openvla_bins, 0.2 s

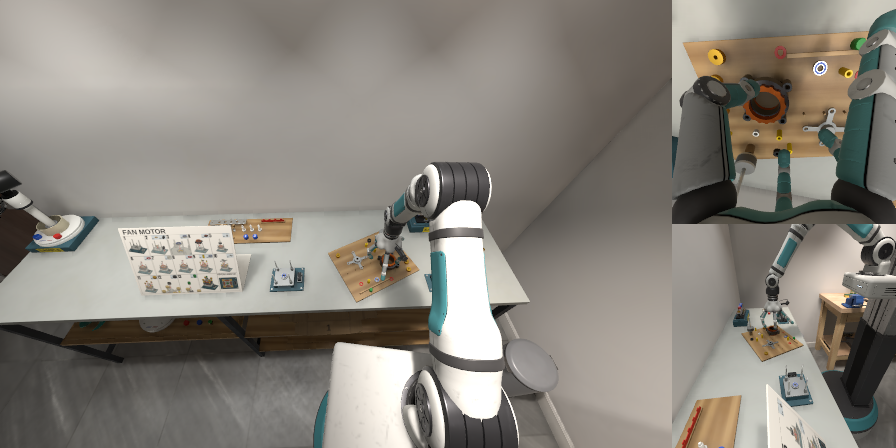R 209 135 1019, -1 65 76, -87 -38 32, 96, tips 0 -56 146, 111 -36 131, 33 45 147, -33 46 146, -113 -36 129. Base. Camera 1808, 0 -65 -76

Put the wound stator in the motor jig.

151 132 139 127 126 124 155 128 128 128 128 128 128 128 128 128 128 128 128 128 128 128 128 128 128
